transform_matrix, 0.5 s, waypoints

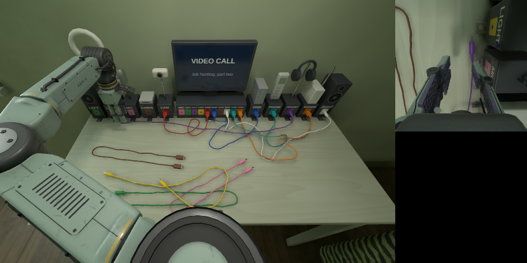R 750 323 81, 1 4 -100, 100 -1 1, 38. Base. Head 0 50. Camera 233 0 580, 65 0 -76, 0 -100 0
matrix: 0.014 1.000 0.012 0.750 0.999 -0.015 0.039 0.323 0.039 0.011 -0.999 0.081; gripper: 0.038
base: 0.000 0.000 0.000
head: 0.002 0.868

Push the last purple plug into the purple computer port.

matrix: -0.014 1.000 0.013 0.750 0.999 0.014 0.049 0.355 0.048 0.014 -0.999 0.081
